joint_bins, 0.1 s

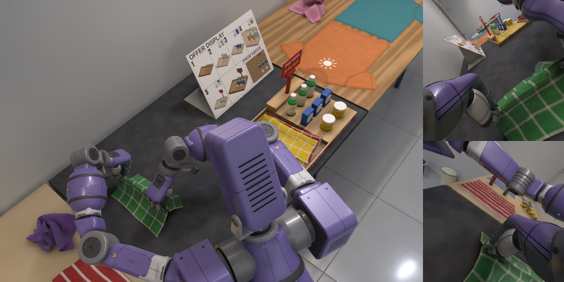R joints 127 7 -83 87 111 -65 -33, 430 167 77, 0 0 -100, -35 94 0, 0, tips 15 44 125, 21 57 125, 2 51 127, -13 48 122. L joints 114 46 -59 69 102 -83 -48, 619 234 77, 0 0 -100, -35 94 0, 0, tips 16 -30 123, 20 -44 123, 4 -42 123, -12 -47 121. Torso joints 275. Base. Camera -279 325 1256, 57 -28 -77, -48 -88 -3

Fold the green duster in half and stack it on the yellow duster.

129 132 129 135 128 128 132 0 128 128 128 128 128 128 128 128 128 128 128 128 128 130 129 137 128 129 135 0 128 128 128 128 128 128 128 128 128 128 128 128 128 128 128 128
